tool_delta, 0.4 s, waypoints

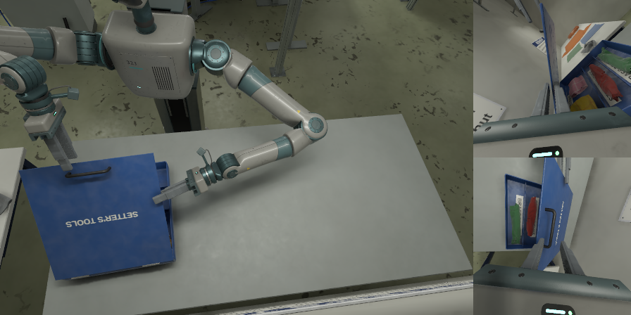R -451 761 368, 7 91 -40, 16 -40 -90, 43. L -229 925 314, -90 11 -41, -22 70 68, 13. Base. Camera 2045, 3 89 45, 100 -4 0

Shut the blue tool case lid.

R526499528500500500497 L501498498500500500499 B500500500
